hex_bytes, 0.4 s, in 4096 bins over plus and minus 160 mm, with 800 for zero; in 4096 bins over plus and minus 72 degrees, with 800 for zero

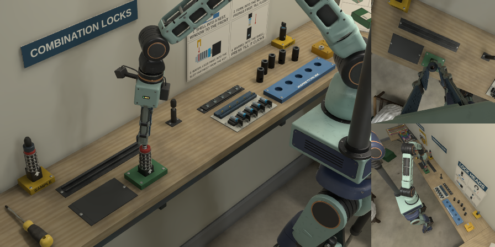R -110 1004 1290, -12 99 2, 12 0 99, 28. Base. Camera 1154, 0 60 80, 100 0 0

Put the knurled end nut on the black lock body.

7A27E282E8057FD7ADD78800800800
